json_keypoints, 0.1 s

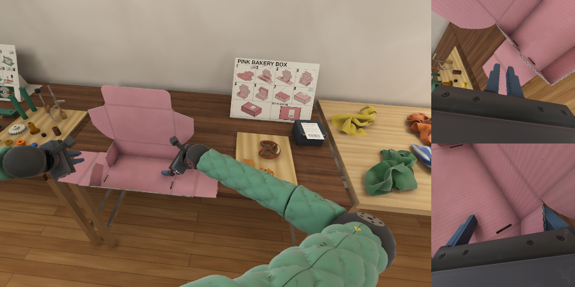R 768 -120 814, 45 60 -66, 89 -36 28, 109. L 647 173 924, 73 -3 -68, -60 -50 -62, 14. Base. Camera 128 -333 1528, 73 4 -68, 9 -100 3
{"right": {"points": [714.2, -192.3, 892.7, 710.3, -96.6, 795.7, 825.5, -142.8, 831.5]}, "left": {"points": [559.1, 176.6, 1005.4, 636.8, 164.6, 913.2, 657.2, 181.6, 934.4]}, "base": [0.0, 0.0, 0.000]}

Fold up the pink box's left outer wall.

{"right": {"points": [711.6, -190.2, 882.3, 709.9, -97.4, 782.3, 824.5, -142.4, 822.6]}, "left": {"points": [532.8, 197.9, 982.2, 620.6, 194.6, 898.7, 638.4, 209.0, 923.8]}, "base": [-0.1, 0.0, 0.001]}
